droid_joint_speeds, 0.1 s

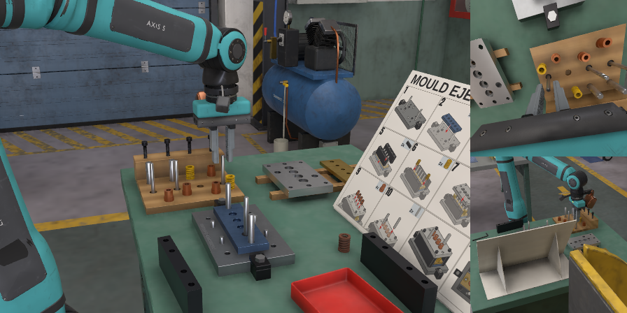R joints -32 -16 124 0 72 -58, 416 224 76, 0 0 -100, -100 -1 0, 19. Camera 171 -744 431, 26 91 -34, 96 -27 -1

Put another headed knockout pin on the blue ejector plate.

[0.01, 0.00, -0.01, 0.00, 0.01, -0.01, 1.00]
